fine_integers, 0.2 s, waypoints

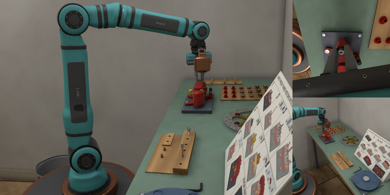R 593 240 99, 0 0 -100, 99 12 0, 15. Camera 550 -1178 505, -14 94 -32, 99 12 -9
59320,23972,9901,20778,23512,-40,1500

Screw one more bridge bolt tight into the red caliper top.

59291,23762,9896,20789,23502,-30,1500
